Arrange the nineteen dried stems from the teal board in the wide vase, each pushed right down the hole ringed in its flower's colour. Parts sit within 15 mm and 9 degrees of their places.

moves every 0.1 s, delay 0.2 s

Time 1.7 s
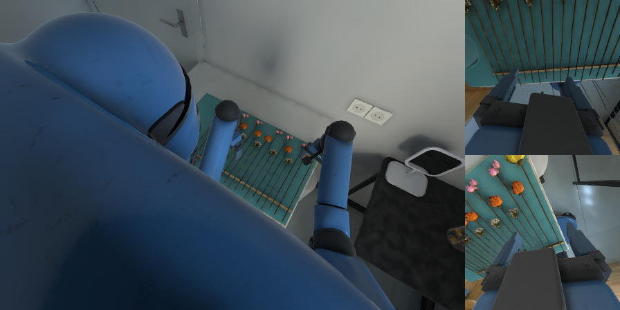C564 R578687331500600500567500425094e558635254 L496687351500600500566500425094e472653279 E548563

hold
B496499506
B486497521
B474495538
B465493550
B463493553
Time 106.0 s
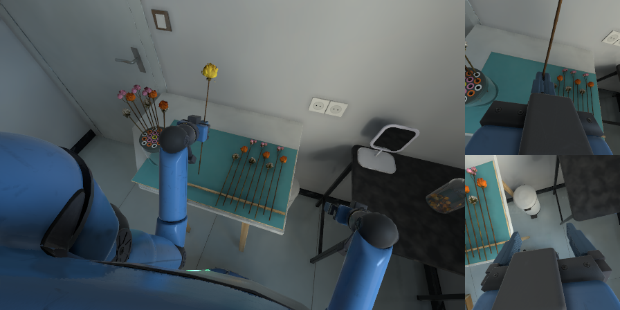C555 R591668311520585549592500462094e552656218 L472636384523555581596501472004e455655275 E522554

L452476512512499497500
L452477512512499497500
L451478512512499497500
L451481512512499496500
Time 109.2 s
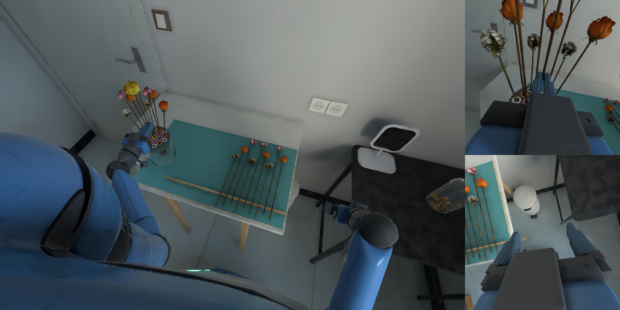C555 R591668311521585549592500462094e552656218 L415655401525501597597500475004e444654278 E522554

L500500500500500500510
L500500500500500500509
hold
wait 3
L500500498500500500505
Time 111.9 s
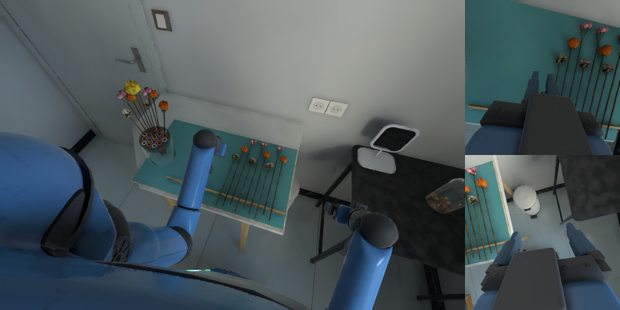C555 R591668311521585549592500462094e552656218 L488682383512590542595502469018e459654283 E522554

L541518495482501505500
L537518494482501504500
L527518495485501504500
L516517497489500503500
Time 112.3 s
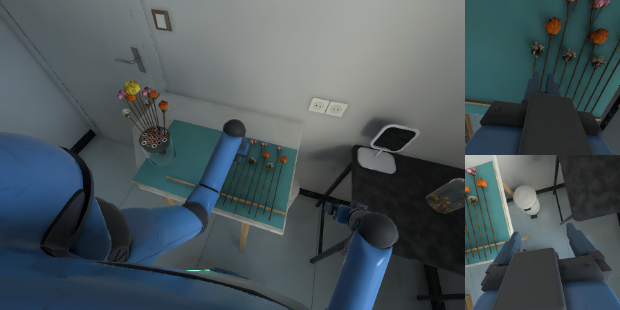C555 R591668311521585549592500462094e552656218 L507690381504599515595501468018e470647299 E522554

L507515498494500501500
L502513499498500500500
L500508499
hold
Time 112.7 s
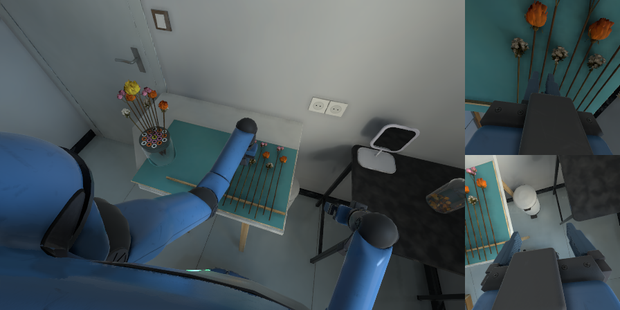C555 R591668311521585549592500462094e552656217 L513697380500600501595500468018e477641308 E522554

hold
hold
L500508500
L500516500499501500500
L500517499
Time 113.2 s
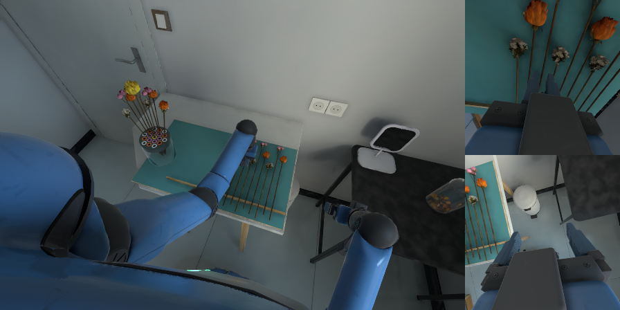C555 R591668311521585549592500462094e552656218 L513699380501600501595500468018e477641308 E522554

L501514500
L501509500
hold
hold
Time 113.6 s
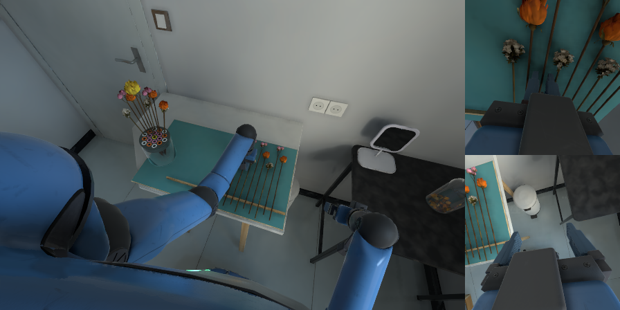C555 R591668311521585549592500462094e552656218 L514706379500600500594500467018e477640308 E522554

L500499499500500500482
hold
hold
hold
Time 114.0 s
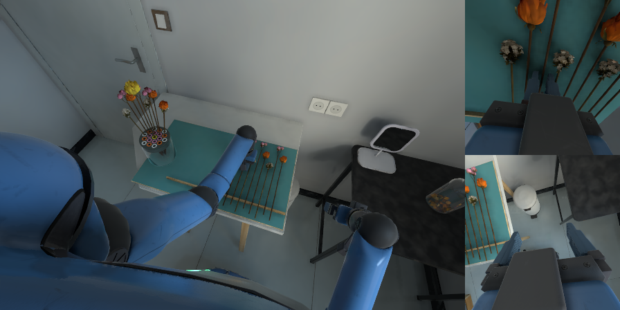C555 R591668311521585549592500462094e552656218 L514706379500600500594500467017e477641308 E522554

hold
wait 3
L499489501501500500500
L498477501504500499500
L492466502509500498500
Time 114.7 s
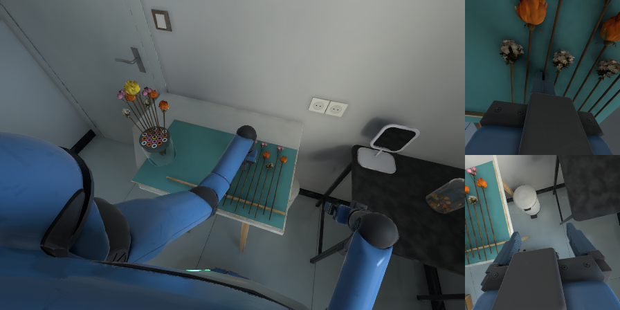C555 R591668311521585549592500462094e552656218 L514706379501600500594500467004e477641308 E522554

L484459503513500497500
L476456504516500496500
L470457505517500496500
L467458506518500496500
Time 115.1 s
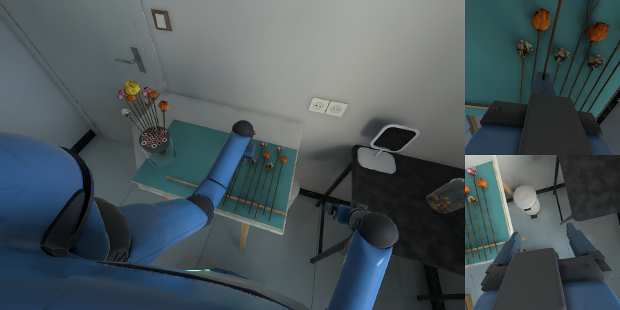C555 R591668311520585549592500462094e552656217 L510692380504599513594501467004e473645302 E522554

L465458507518500496500
L464458507518500496500
L463459506518500496500
L462459506519500496500
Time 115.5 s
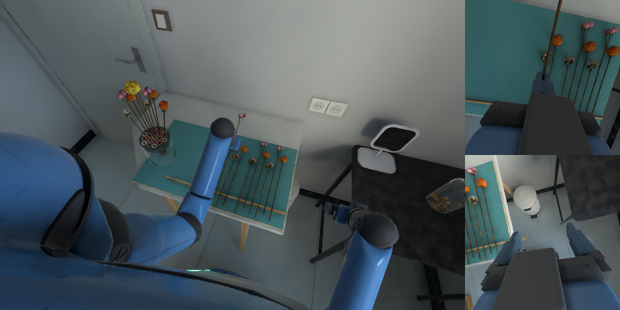C555 R591668311520585549592500462094e552656218 L496673383511591539594503467004e464651291 E522554

L462458506518499496500
L461459506518499495500
L461460506518500495500
L460461507518500496500
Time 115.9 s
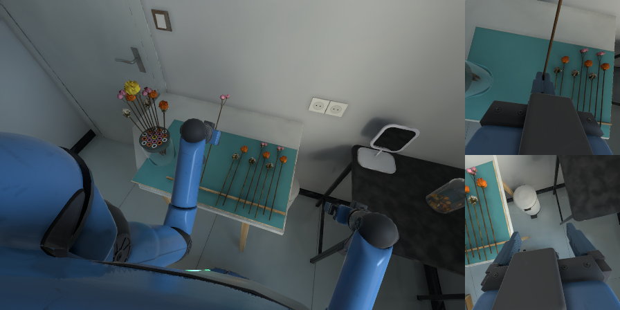C555 R591668311520585549592500462094e552656218 L480654386516576562595505469004e458654283 E522554

L458462507518500496500
L457463507519499496500
L457466506519499496500
L457469506518500495500
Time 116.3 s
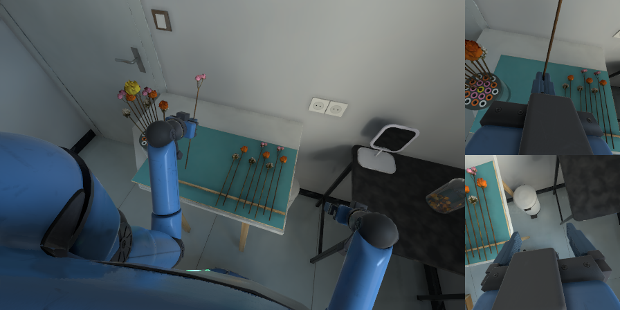C555 R591668311520585549592500462094e552656218 L462637388522555581595507470004e453655279 E522554

L456473508518500495500
L457479509519500495500
L459485510518499496500
L466492511516499496500
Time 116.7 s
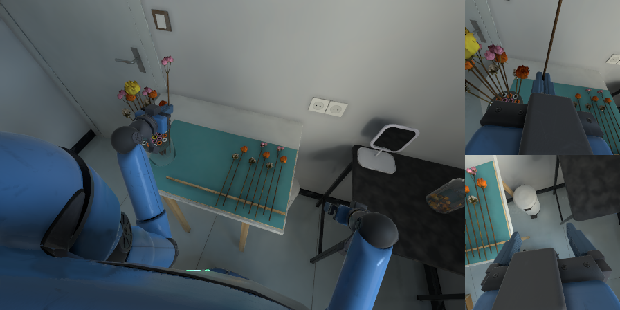C555 R591668311520585549592500462094e552656218 L442623392525529593596508472004e449655278 E522554

L474499511513500497500
L484505508509500498500
L494508505505499499500
L498506503
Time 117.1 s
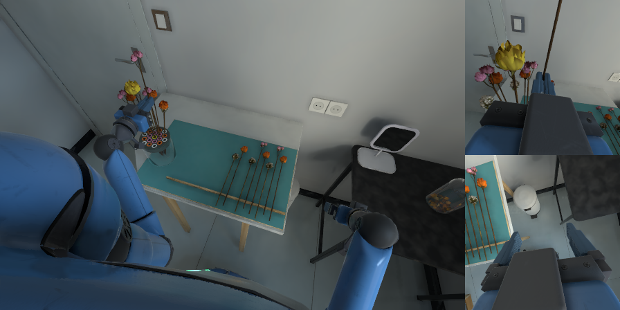C555 R591668311521585549592500462094e552656218 L427619396526504597596509474004e446654278 E522554

hold
hold
hold
L500506499499501499500
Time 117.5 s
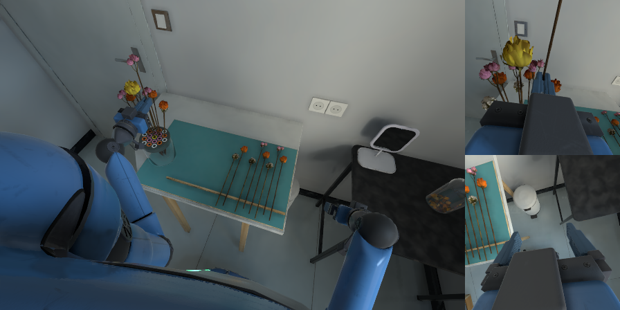C555 R591668311521585549592500462094e552656218 L425621398525499597596509475004e446654278 E522554

L500511499
L500513500
L500514500
L499520500
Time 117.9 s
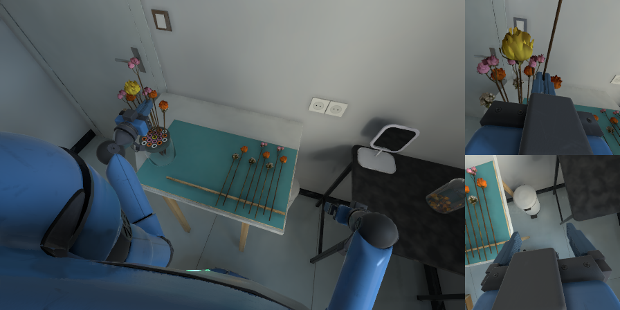C555 R591668311521585549592500462094e552656218 L425624398526500597596508474004e447655277 E522554

L498526500
L497532501
L497537501
L497538501
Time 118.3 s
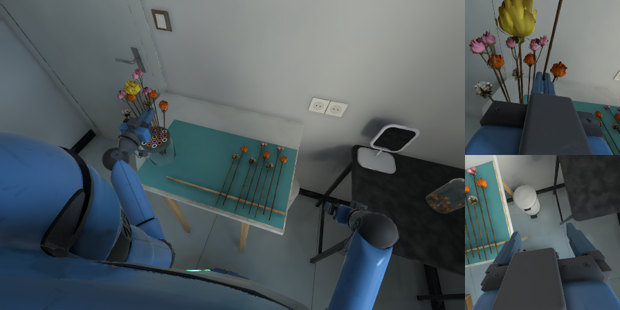C555 R591668311521585549592500462094e552656218 L424634398526500597596509474004e448655275 E522554

L497537501
L497532500
L498525500
L499517500
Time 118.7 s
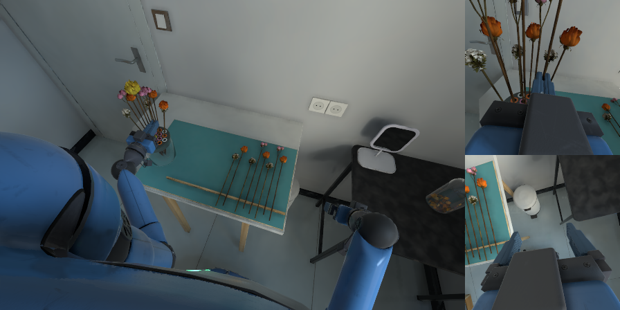C555 R591668311521585549592500462094e552656218 L423651398526500597596508474004e449655273 E522554

L499510500
L500504500
hold
hold
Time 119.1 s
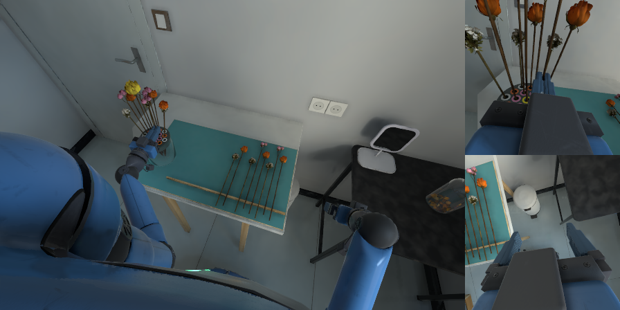C555 R591668311521585549592500462094e552656218 L422657399526500597596508474004e448655273 E522554

L500502500499500500510
L500502500499500500509
hold
hold
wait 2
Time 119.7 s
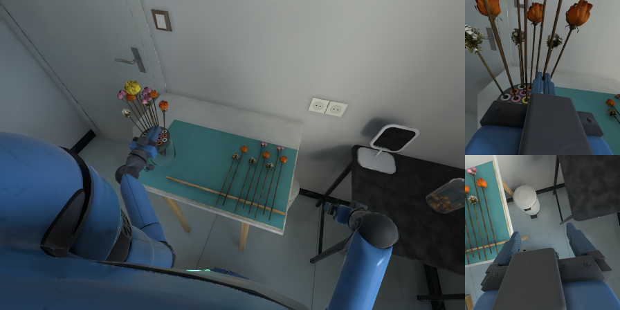C555 R591668311521585549592500462094e552656218 L422658399526500597596508475011e448655273 E522554

L500499499500500500505
L498499491
L497500483498500501500
L504503482492500502500
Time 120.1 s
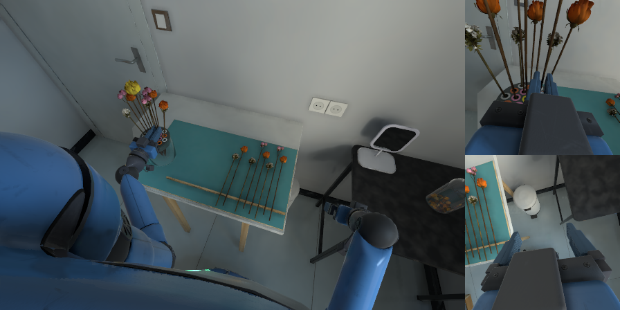C555 R591668311521585549592500462094e552656218 L422658398526500597596508474013e448655273 E522554

L513508485486500503500
L522511489483500504500
L529512491482500505500
L533513493481500505500
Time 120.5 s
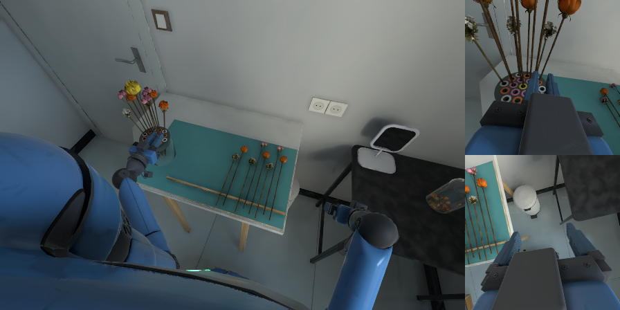C555 R591668311521585549592500462094e552656218 L426660391525516595596508473018e452656267 E522554

L535514494481500504500
L536515494481500504500
L538515494481500505500
L538515495482500505500
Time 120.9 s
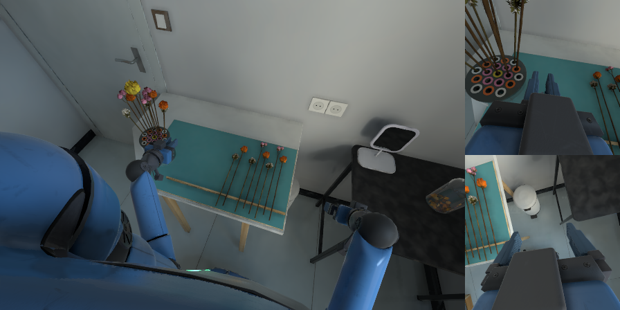C555 R591668311521585549592500462094e552656218 L441667387523544587596507471018e454656263 E522554

L539515496482500505500
L540516496481500504500
L539516496481500504500
L538516497481500505500
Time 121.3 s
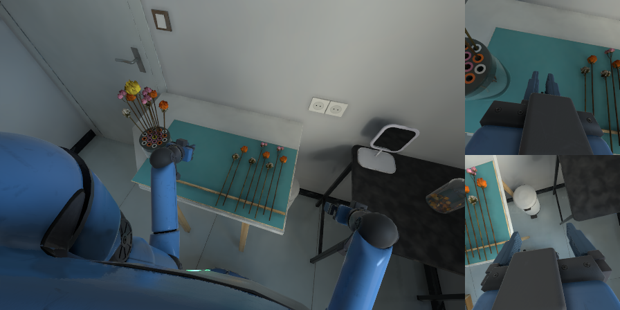C555 R591668311521585549592500462094e552656218 L458674385518568571595506470018e454656266 E522554

L538516497481500505500
L538516496481500504500
L537516496482501504500
L535516497482501504500
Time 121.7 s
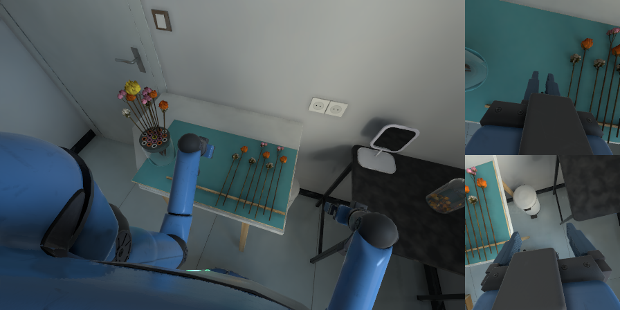C555 R591668311521585549592500462094e552656218 L475681384512587548595504469018e456655278 E522554

L533517497481500504500
L531517496481500504500
L527517496482500504500
L520517497485500504500
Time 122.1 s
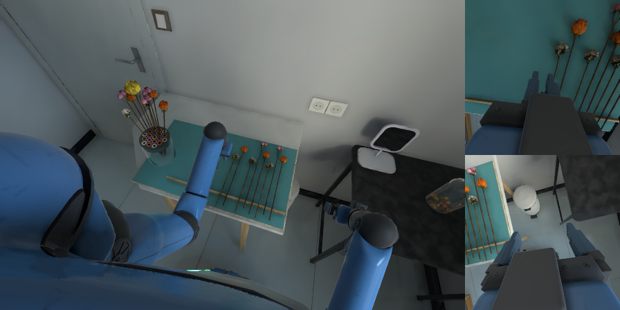C555 R591668311521585549592500462094e552656218 L491689382505597522595502468018e463650293 E522554

L513516497488500503500
L506515498493500501500
L501513499
L499507500
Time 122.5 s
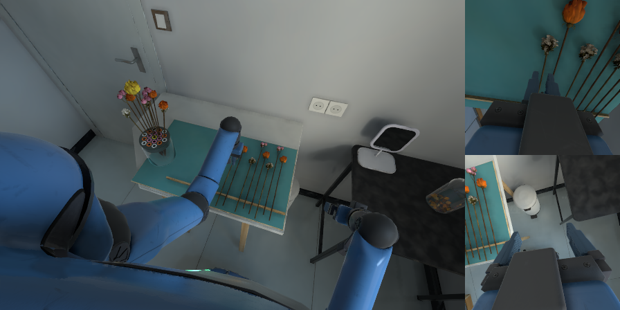C555 R591668311521585549592500462094e552656217 L499696380500600500595500468018e470644305 E522554

L499502500500500500500
hold
hold
L501507500
L501515500
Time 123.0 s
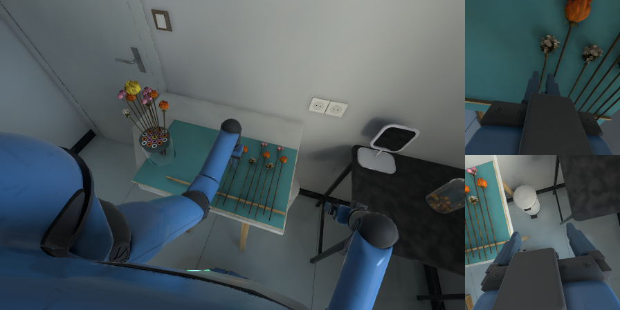C555 R591668311521585549592500462094e552656218 L499699381500600499595500468018e471643306 E522554

L500516499
L500513500501500499500
L500508500
hold
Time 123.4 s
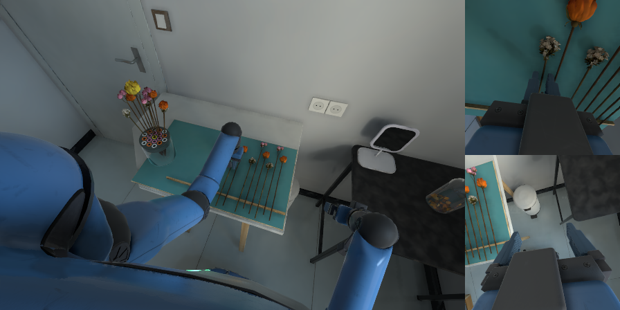C555 R591668311521585549592500462094e552656218 L499705380500600499595500468018e471643306 E522554

hold
L500500500500500500482
hold
hold
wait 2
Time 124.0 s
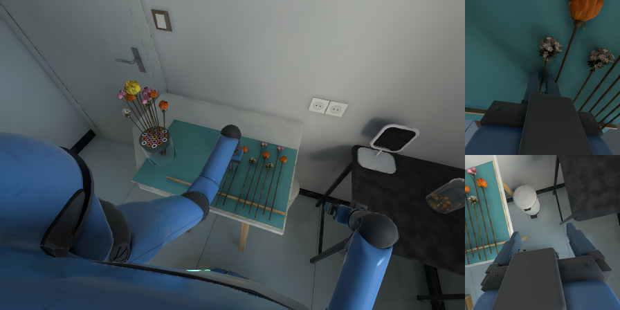C555 R591668311521585549592500462094e552656218 L499707381500600500595500468018e470644306 E522554

hold
hold
hold
L499489500501501500500
L498477500504501500500
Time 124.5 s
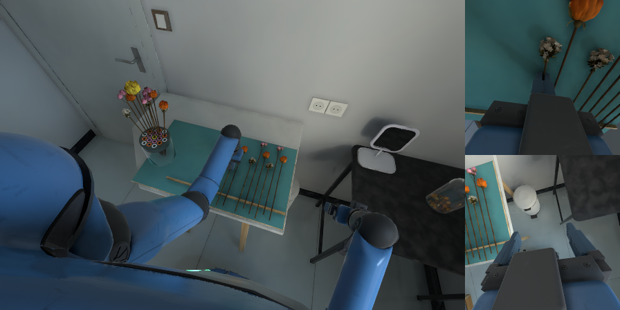C555 R591668311521585549592500462094e552656218 L499707381500600500595500468004e470644306 E522554

L495468501509500498500
L490462503514501497500
L484459504517501497500
L481459504518501497500
